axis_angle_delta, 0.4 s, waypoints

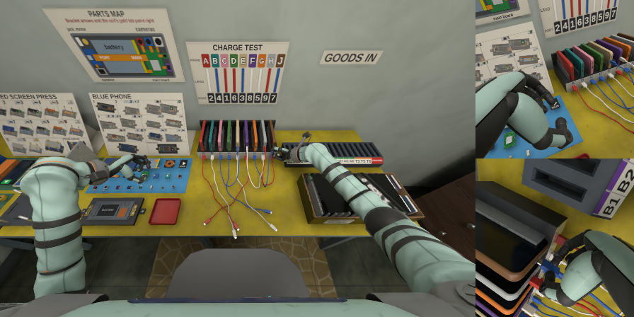R 580 -154 882, 47 88 -6, 9 -12 -99, 2, tips 15 28 91, 17 47 91, 5 38 52. L 377 285 1013, 3 -57 -82, -100 -4 0, 14, tips 14 -21 91, 14 -58 91, 6 -37 62. Base. Head 0 49. Camera 97 0 1442, 62 0 -79, 0 -100 0

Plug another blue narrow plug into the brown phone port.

right position: 0.1 -0.4 0.4; rotation: -0.04 0.97 -0.25 8.9; gripper: 0.0; thumb: 0.3 1.4 -0.7; index: 0.1 -1.3 -0.8; middle: 0.0 0.0 0.0
left position: 0.0 0.0 0.0; rotation: -0.80 0.60 -0.01 0.1; gripper: 1.5; thumb: 0.0 0.0 0.0; index: 0.0 0.0 0.0; middle: 0.0 0.0 0.0
base: 0.0 0.0 0.0
